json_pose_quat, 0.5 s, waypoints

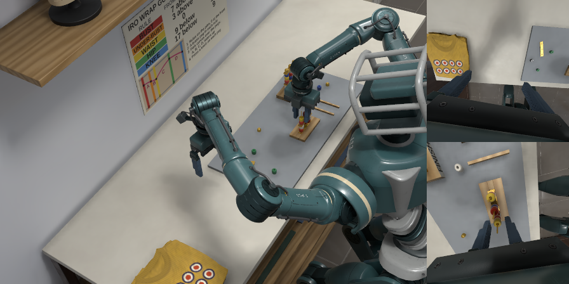R 413 -98 902, 0 0 -100, -99 -15 0, 31. L 390 342 1087, 0 0 -100, 0 -100 0, 110. Base. Camera -439 1055 2289, 52 -46 -72, -73 -68 -10
{"right": {"position": [0.413, -0.098, 0.902], "rotation": [0.000, 0.757, -0.653, 0.002], "gripper": 0.031}, "left": {"position": [0.390, 0.342, 1.087], "rotation": [0.000, 1.000, 0.001, 0.000], "gripper": 0.110}, "base": [0.000, 0.000, 0.000]}

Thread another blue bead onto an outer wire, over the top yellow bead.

{"right": {"position": [0.437, -0.158, 0.952]}}
